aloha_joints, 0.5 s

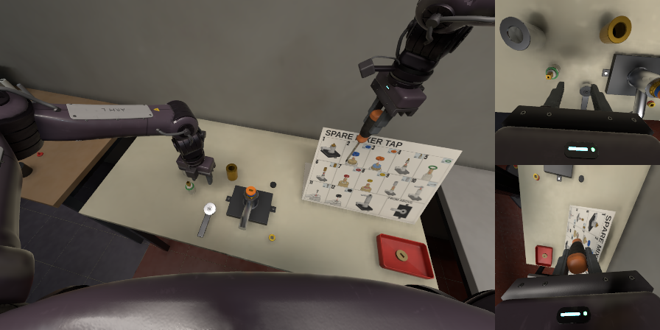R joints 144 42 -145 97 -73 35 -141, 500 -323 383, 0 0 -100, 100 2 0, 29. L joints 92 32 -118 92 -63 1 -46, 491 163 124, 0 0 -100, -26 -96 0, 51. Torso joints 855. Base. Head 0 55. Camera 129 -2 735, 57 0 -82, 0 -100 0
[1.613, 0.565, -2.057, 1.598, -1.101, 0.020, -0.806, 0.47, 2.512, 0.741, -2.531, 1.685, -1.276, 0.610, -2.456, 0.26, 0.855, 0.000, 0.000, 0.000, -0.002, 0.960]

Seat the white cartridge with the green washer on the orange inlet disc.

[1.577, 0.665, -2.113, 1.497, -1.025, 0.037, -0.993, 0.47, 2.513, 0.741, -2.531, 1.685, -1.276, 0.610, -2.456, 0.00, 0.855, 0.000, 0.000, 0.000, -0.001, 0.960]
